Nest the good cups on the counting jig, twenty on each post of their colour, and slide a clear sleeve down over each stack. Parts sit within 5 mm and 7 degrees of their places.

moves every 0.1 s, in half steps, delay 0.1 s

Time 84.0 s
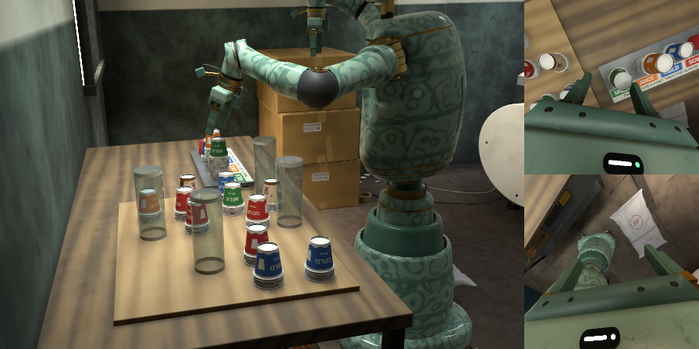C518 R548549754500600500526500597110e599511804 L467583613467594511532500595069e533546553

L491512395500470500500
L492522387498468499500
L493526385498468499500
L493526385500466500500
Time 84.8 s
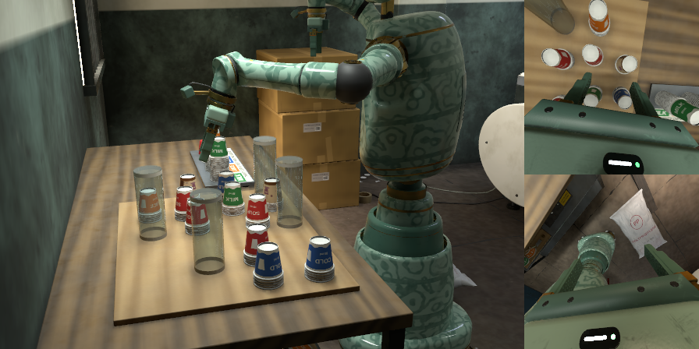C518 R548549754500600500526500597110e599511804 L463592565466594495485500599069e550542544

L496530388500468500500
L495530394500470500500
L496532414497474501500
L497528438497482501500
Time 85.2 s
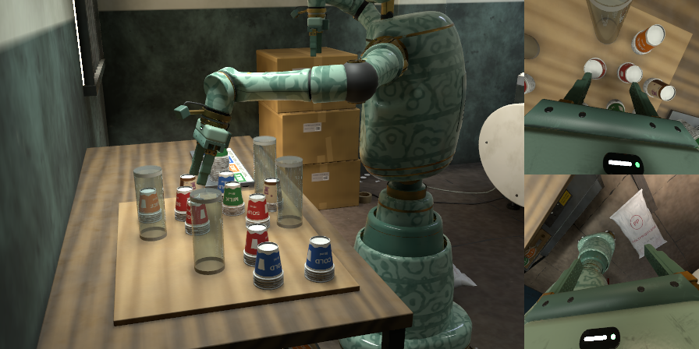C518 R548549754500600500526500597110e599511804 L461599542469594488463499593069e550543544

L498522469
L499514491500496500500
hold
hold
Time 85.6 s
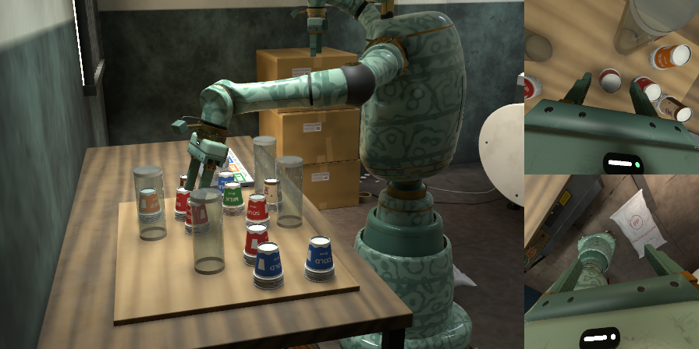C518 R548549754500600500526500597110e599511804 L461603536470594485457500590069e549544544

hold
hold
L499518502
L498542506
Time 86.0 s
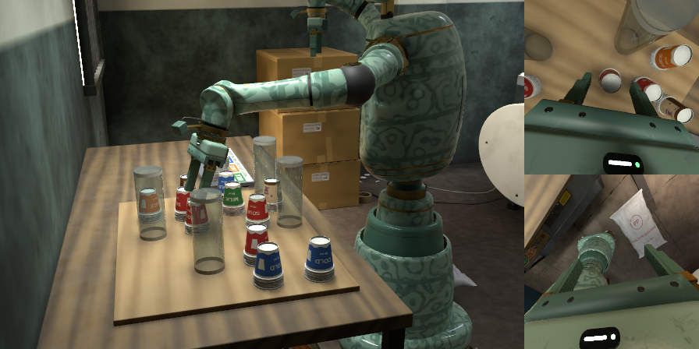C518 R548549754500600501526499597110e599511804 L461604536469594485456500590069e549544544

L498574504
L499590502499502502500
L500568500
L502536501
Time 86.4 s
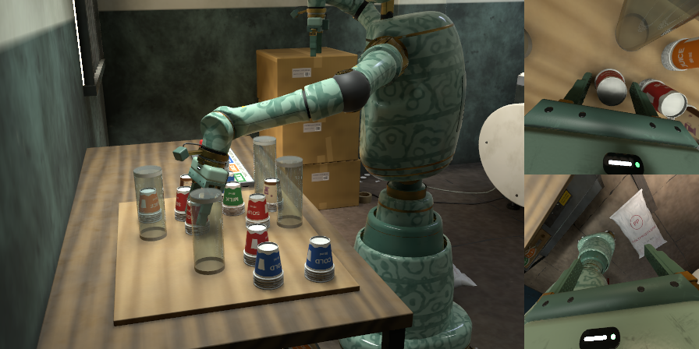C518 R548549754500600501526499597110e599511804 L460620536469594485457500590069e546548546

L502512501
hold
hold
L500498500500500500484
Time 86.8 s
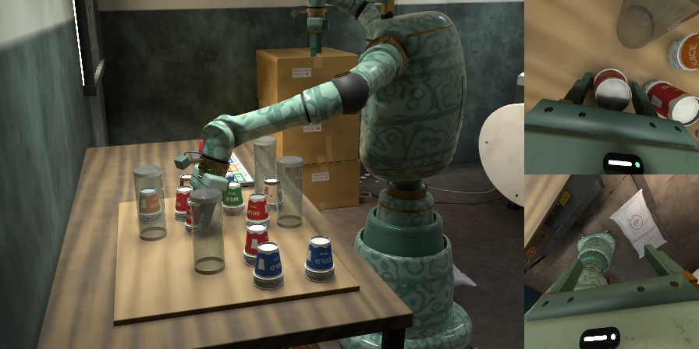C518 R548549754500600501526499597110e599511804 L460622537469594485457500590069e546549546

hold
hold
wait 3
L502472501
L500444504
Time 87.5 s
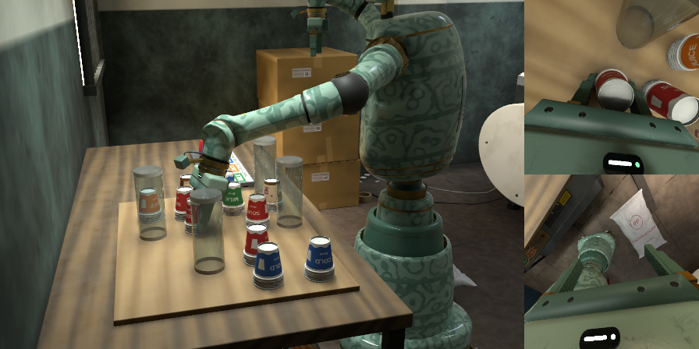C518 R548549754500600501526499597110e599511804 L460621537469594485457500590055e547548546

L499416513500502500500
L498400525
L497396540501506498500
L494404556501510498500
